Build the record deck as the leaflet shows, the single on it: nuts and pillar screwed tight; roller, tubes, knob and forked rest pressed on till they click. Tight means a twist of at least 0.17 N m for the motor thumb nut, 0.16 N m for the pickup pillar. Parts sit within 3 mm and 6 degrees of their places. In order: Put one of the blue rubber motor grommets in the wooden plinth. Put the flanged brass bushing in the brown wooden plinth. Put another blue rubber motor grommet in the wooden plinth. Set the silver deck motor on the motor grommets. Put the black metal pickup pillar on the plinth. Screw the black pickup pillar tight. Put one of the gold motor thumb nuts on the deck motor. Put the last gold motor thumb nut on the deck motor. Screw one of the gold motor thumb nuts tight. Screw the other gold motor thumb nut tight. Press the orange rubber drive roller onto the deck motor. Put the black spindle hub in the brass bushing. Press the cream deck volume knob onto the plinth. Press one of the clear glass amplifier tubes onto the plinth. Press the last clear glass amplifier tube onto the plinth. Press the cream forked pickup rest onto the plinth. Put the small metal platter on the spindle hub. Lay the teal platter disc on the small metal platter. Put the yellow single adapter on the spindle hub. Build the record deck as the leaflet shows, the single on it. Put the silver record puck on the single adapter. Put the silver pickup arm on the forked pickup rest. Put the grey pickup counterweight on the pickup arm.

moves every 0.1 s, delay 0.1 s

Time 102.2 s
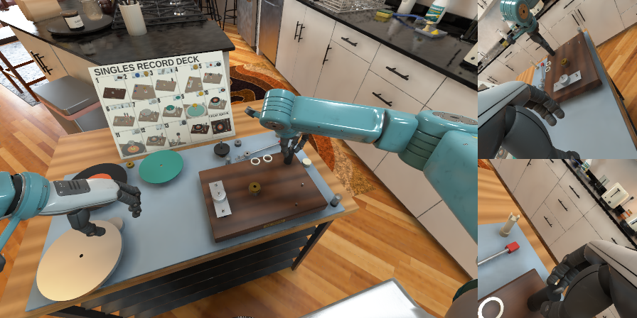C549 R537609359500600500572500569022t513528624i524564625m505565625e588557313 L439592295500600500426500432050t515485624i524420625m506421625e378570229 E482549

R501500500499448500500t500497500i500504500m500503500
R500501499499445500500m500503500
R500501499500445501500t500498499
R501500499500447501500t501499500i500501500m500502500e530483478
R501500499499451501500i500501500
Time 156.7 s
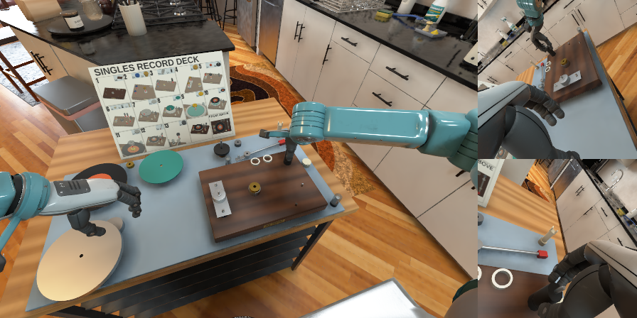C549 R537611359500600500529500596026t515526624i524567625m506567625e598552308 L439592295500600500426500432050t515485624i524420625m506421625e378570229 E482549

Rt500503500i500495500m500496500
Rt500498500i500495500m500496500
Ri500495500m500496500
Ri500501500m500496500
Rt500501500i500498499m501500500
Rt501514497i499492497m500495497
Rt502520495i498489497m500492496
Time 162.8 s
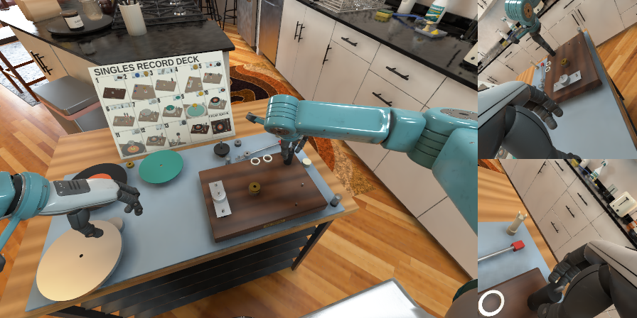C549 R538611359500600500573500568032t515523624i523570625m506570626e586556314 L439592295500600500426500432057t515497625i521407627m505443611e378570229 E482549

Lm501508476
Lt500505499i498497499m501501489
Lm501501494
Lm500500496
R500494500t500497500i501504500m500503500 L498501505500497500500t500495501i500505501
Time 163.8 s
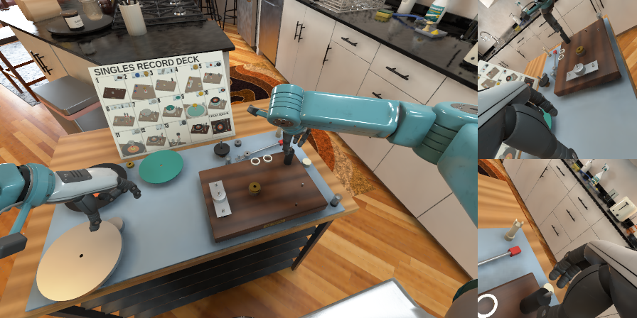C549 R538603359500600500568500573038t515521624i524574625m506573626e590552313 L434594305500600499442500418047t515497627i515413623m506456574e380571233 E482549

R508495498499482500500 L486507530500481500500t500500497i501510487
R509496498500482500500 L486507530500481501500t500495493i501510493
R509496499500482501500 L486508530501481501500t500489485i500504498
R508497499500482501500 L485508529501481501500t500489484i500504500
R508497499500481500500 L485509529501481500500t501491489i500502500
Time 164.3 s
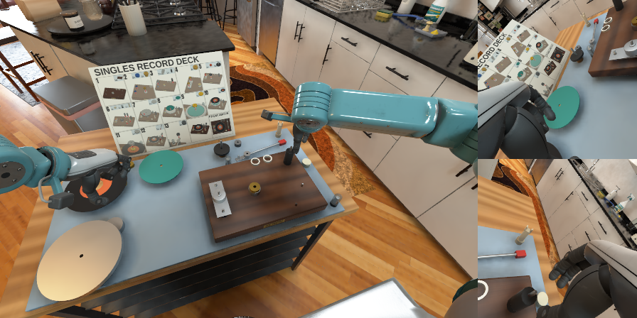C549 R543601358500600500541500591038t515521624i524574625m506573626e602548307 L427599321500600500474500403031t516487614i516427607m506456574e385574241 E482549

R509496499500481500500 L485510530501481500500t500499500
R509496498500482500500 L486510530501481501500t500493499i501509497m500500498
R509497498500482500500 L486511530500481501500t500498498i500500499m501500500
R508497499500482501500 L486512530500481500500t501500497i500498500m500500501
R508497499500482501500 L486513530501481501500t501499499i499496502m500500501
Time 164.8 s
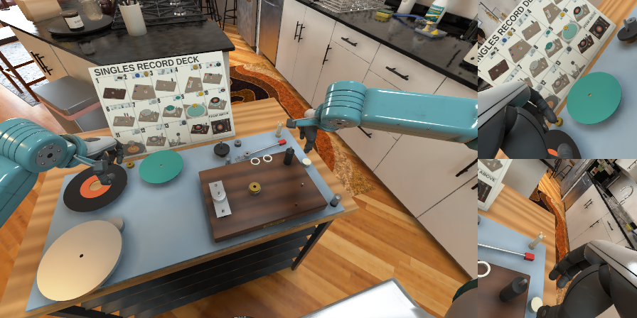C549 R547599357501600500507500600038t515521624i524574625m506573626e612544298 L419604337500600499510499400020t516479607i517431606m506456574e393576251 E482549

R509497499499482500500 L486515530501481501500
R509497499499482500500 L486517530501481501500
R509497499500481500500 L485519530501481501500
R509498498500481500500 L485523530501481500500
R509498498500482501500 L487527528501483500500
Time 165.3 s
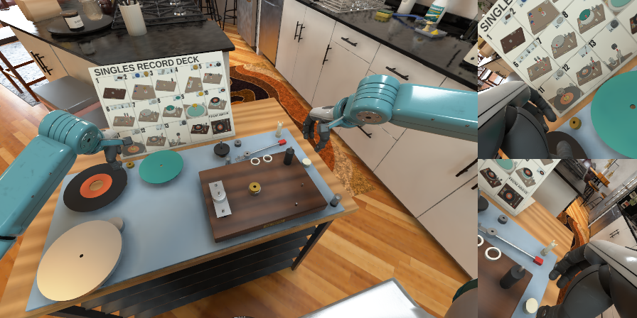C549 R552597356501600500473500596038t515521624i524574625m506573626e619541290 L411613353500600499544499410021t517478607i517429608m506456574e405575263 E482549

R508497499499482501500 L489531524501486501500
R508497499499482500500 L492530517501490501500
R508497499500481500500 L496526509501494501500
R509497498500481500500 L498518503
R509497498500482500500 L499508501
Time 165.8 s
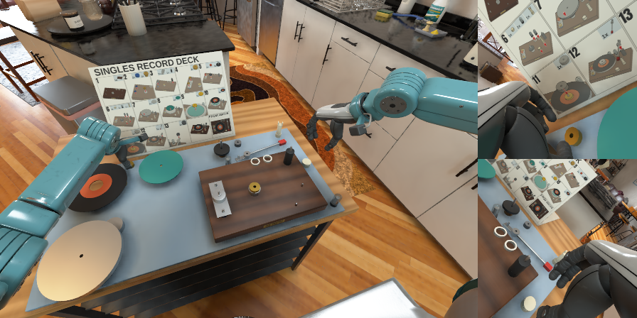C549 R556596356500600500442500581038t515521624i524574625m506573626e622539285 L407628362500600499561500421021t517478607i517429608m506456574e416573270 E482549

R508498499500482500500
R508498499500481500500
R509497499500481500500
R509497499500481500500
R509498498500481500500
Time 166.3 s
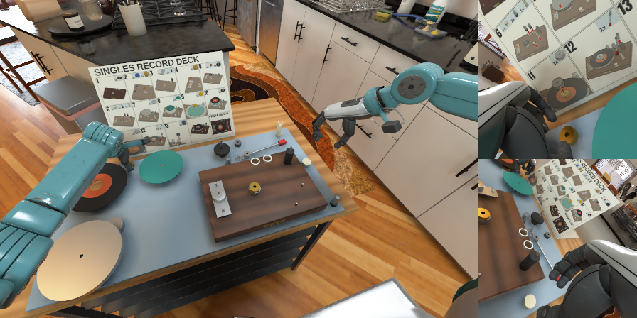C549 R561594355500600500418500557038t515521624i524574625m506573626e622538285 L406629363500600500561500421020t517478607i517429608m506456574e416573270 E482549

R508498498500481500500
R508498499500482500500
R508498499500482500500
R508498498500482500500
R507498498500484500500
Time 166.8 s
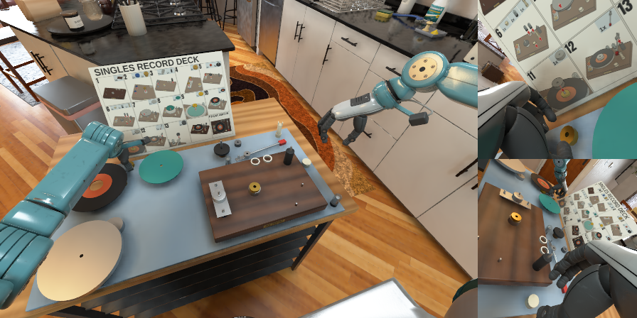C549 R566593354500600500404500526038t515521624i524574625m506573626e621539288 L406629363500600500561500420020t517478607i517429608m506456574e416573270 E482549

R505498499500489500500e496499507
R502499500499495499500e498497503
hold
hold
R500500500500500500500
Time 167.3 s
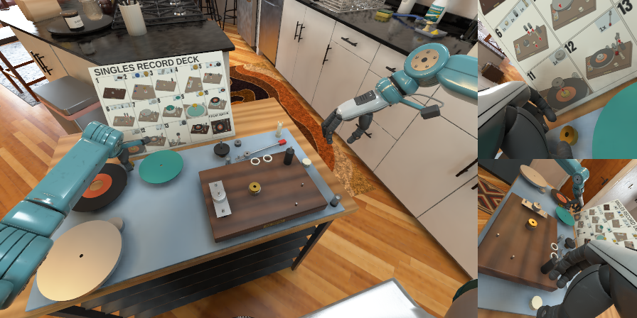C549 R567592354500600500401500513038t515521624i524574625m506573626e619539289 L406629363500600500561500420020t517478607i517429608m506456574e416573270 E482549

L501502500
L501505499500499500500
L501509499
L501511500
L500511500t501494500i501505500
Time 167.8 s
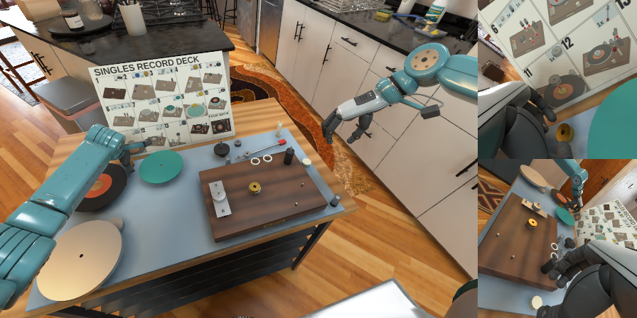C549 R567592354500600500401500513038t515521624i524574625m506573626e619539290 L407633363500600500561500421020t517478607i517429608m506456574e418574271 E482549

L500508500t501490500
L500505500i501505500
Lt500499500i501505500
Lt499507500i500503500
Lt499503499i500503499m500500499
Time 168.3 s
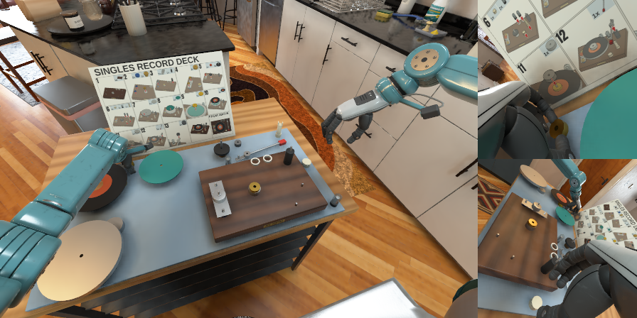C549 R567592354500600500401500513038t515521624i524574625m506573626e619539290 L407635363500600500561500421012t517472607i518435608m506456574e418574271 E482549

Lt500497498i500505497m500500497
Lt501491497i501508496m500500497
Li501507497m500500497
L501496500t501492498i501508498m500500497
L502488500m500500497
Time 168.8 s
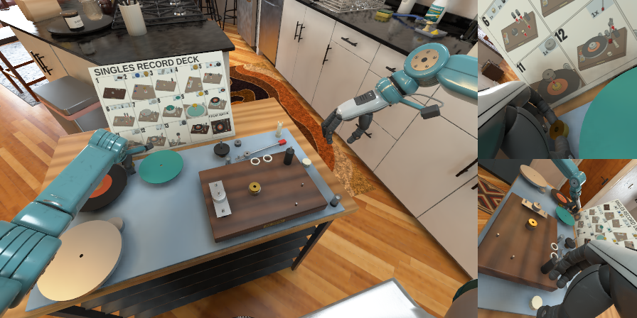C549 R567592354500600500401500513038t515521624i524574625m506573626e619539289 L407634362500600500561500421009t517471606i518437607m506456570e418574271 E482549

L507481498500503499500i502509496m500500497
L516477494500508499500m500500497
L525478490500512500500e484507488
L533481487500516500500m500500497
L538486485499518500500
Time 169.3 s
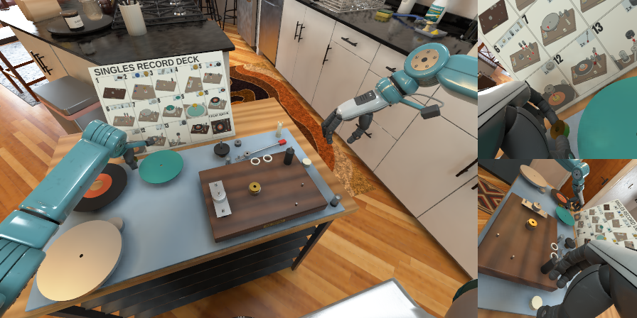C549 R567592354500600500401500513038t515521624i524574625m506573626e619539289 L417623359500600501547500412009t518471607i518437608m506456566e412577265 E482549

L539489485499518500500
L539491485499519500500m500499498
L540492486499519500500
L539494486500518500500
L539495486500518500500
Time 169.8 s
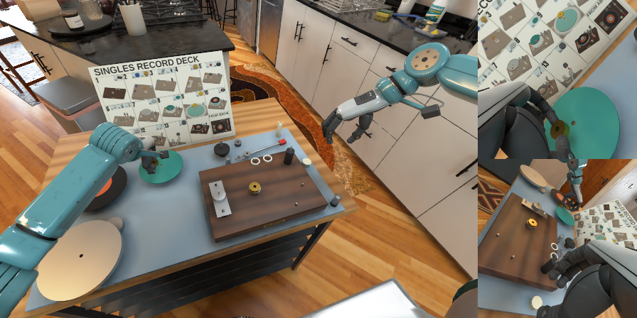C549 R567592354500600500401500513038t515521624i524574625m506573626e620539289 L438618351499600500515500401010t518471607i518437608m506455563e411581261 E482549

L539496485499518499500
L539496486499518499500e501500501
L539496486500519500500
L538496486500519500500
L538497485499518499500
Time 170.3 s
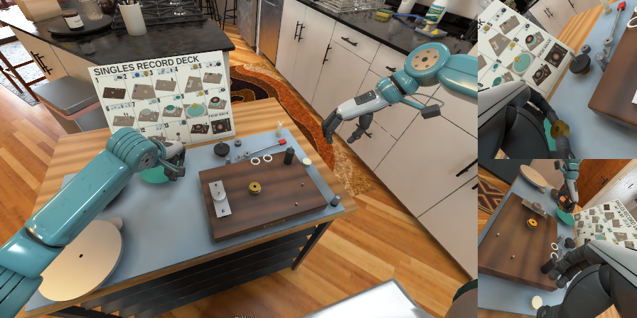C549 R567592354500600500401500513038t515521624i524574625m506573626e620539289 L459616343499600500481500402010t518471607i518437608m506455563e412582262 E482549

L539498485499518499500
L538499486500517500500
L535499487500516500500
L530499489500514500500
L523499492500511500500
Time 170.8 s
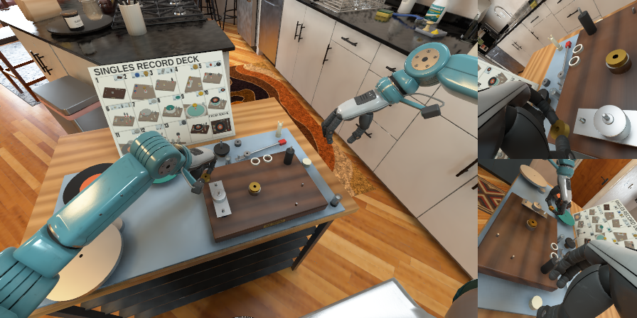C549 R567592354500600500401500513038t515521624i524574625m506573626e619539289 L478615336499600500452500412010t518471607i518437608m506455563e417582264 E482549

L514499495500507499500
L506500498
hold
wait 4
L499500500
hold
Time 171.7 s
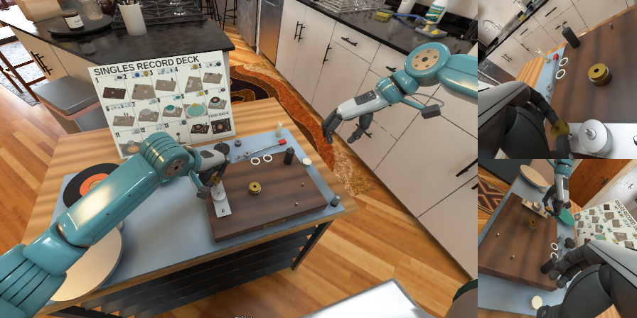C549 R567592354500600500401500513038t515521624i524574625m506573626e620539289 L482615334500600500447500415010t518471607i518437608m506455563e418582264 E482549

hold
hold
L499503501501500500500
L499506501502500499500
L500506501502500499500
L500505500
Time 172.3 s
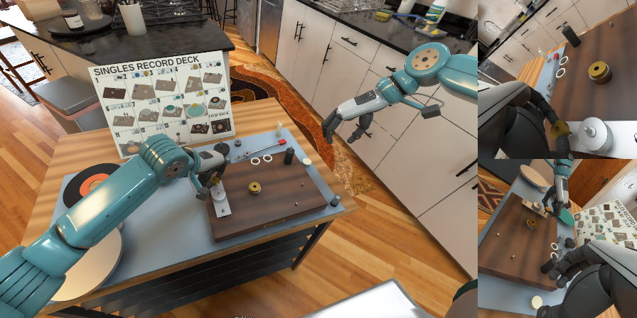C549 R567592354500600500401500513038t515521624i524574625m506573626e620539289 L482617335501600502447502416010t518471607i518437608m506455563e418583263 E482549

L500505500
L500505500
L500503500
hold
hold
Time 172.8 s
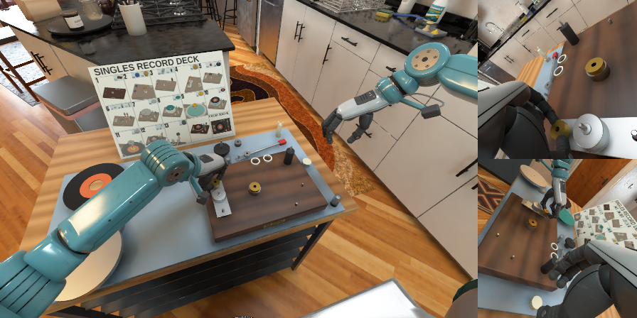C549 R567592354500600500401500513038t515521624i524574625m506573626e620539289 L482619335501600503447503416010t518471607i518437608m506455563e418584263 E482549

L500502500
L500504500500501500500
L500504500500506500500
L500502501500512500500
L500502501500516500500
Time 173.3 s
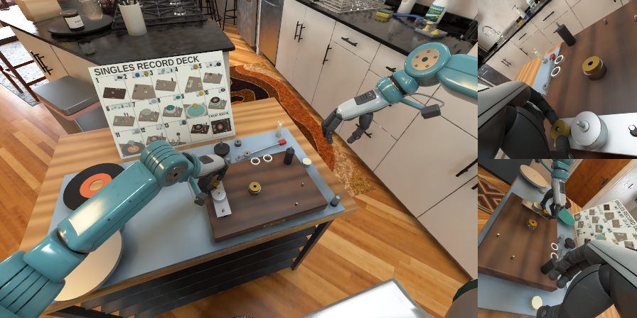C549 R567592354500600500401500513038t515521624i524574625m506573626e620539290 L482620335501600503439503421010t518471607i518437608m506455563e417583263 E482549

L500502501500518500500
L501502501500519500500
L501502501499520500500
L501502500499520500500
L501502500500519500500
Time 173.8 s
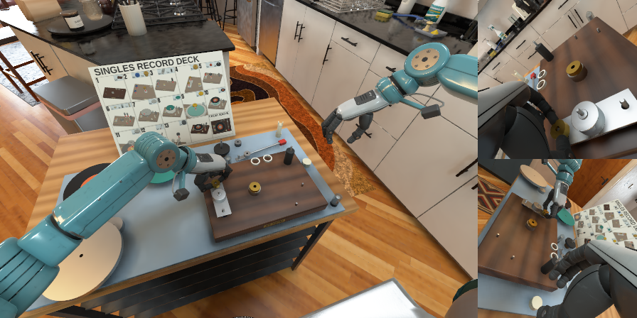C549 R567592354500600500401500513038t515521624i524574625m506573626e620539290 L482620335502600502416503446010t518471607i518437608m506455563e417579267 E482549

L501502500500519500500
L501502500500519500500
L501502500500518500500
L500502500500515500500t499495498i501507497
L500502500499511500500t499498499i500503499
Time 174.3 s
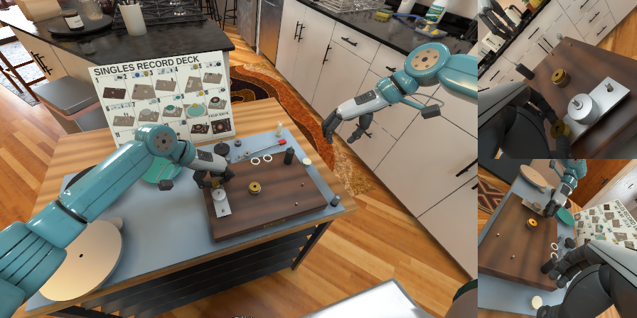C549 R567592354500600500401500513038t515521624i524574625m506573626e619539289 L483620335503600502403503475010t518471607i518437608m506455563e420575271 E482549

L500502500499506500500t500501500i500499500
Lt500502500i500499500
Lt500503500i500498500
Lt500503500i500498500
Lt499504500i499495500m500500502
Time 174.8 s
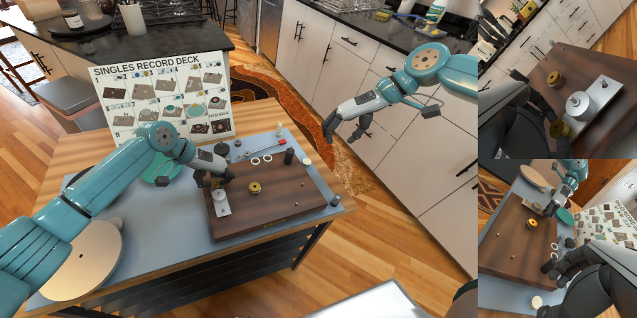C549 R567592354500600500401500513038t515521624i524574625m506573626e619539289 L483620335503600501402503480014t518474606i518435608m506455563e422574272 E482549

Lt499502500m500501506
L500498500t499501500
L500491500t499502500i499497500m500500506
L500482500m500500506
L500477500
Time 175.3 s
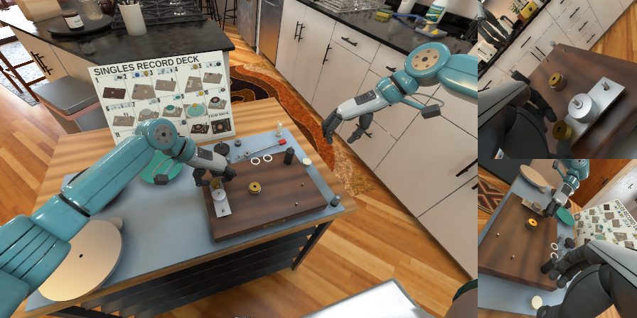C549 R567592354500600500401500513038t515521624i524574625m506573626e620539289 L483616335503600501402503480020t517477606i517429608m506456571e421573272 E482549

L500478500t500501500
L500486500m500500501
hold
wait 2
Lt500500501i500499502m500500501
Lt501505508i500492510m499499512
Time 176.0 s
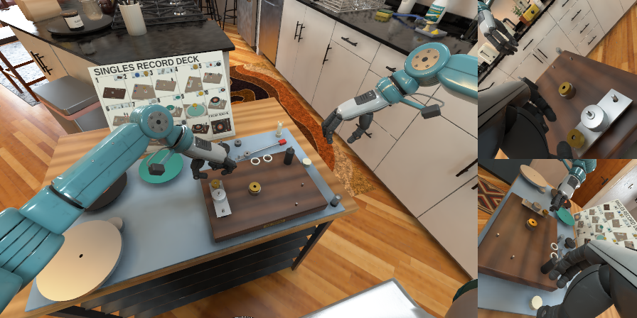C549 R567592354500600500401500513038t515521624i524574625m506573626e620539289 L483610335503600501402503480021t517478606i517428608m506456574e420571273 E482549

Lt502517516i502480516m498486535
Lt500527515i503472512m499463546
Lt500527508i505477505m501443536
Lt498516501i506488500m502459516
Lt498507499m502473501
